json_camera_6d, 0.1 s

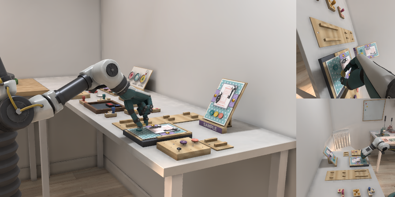R -19 84 1191, 34 94 -6, 58 -16 80, 8, tips 15 30 124, 15 64 125, 7 44 70, -10 41 63, -21 39 57. Base. Camera 379, 1 -98 -20
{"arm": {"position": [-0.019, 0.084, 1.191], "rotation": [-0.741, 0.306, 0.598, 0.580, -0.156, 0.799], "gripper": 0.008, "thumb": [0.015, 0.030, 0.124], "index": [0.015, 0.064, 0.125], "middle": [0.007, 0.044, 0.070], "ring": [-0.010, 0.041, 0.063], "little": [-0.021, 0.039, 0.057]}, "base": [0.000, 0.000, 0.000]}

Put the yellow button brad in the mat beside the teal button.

{"arm": {"position": [-0.019, 0.088, 1.191], "rotation": [-0.742, 0.305, 0.597, 0.580, -0.155, 0.800], "gripper": 0.000, "thumb": [0.016, 0.034, 0.124], "index": [0.016, 0.060, 0.125], "middle": [0.006, 0.043, 0.071], "ring": [-0.010, 0.041, 0.062], "little": [-0.021, 0.039, 0.057]}, "base": [0.000, 0.000, 0.000]}
